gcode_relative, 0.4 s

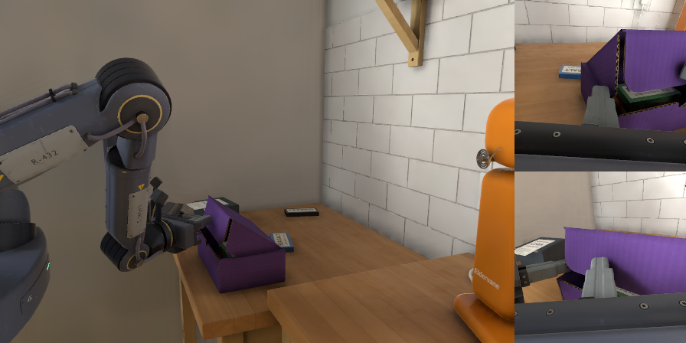R 514 79 124, 79 61 -3, 61 -79 0, 0. L 532 186 86, 94 -31 -16, -31 -95 0, 0. Base. Camera 376 -783 403, 29 94 -19, 95 -30 -1

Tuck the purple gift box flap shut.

T1 G91 G1 X-6.7 Y-1.0 Z-21.1
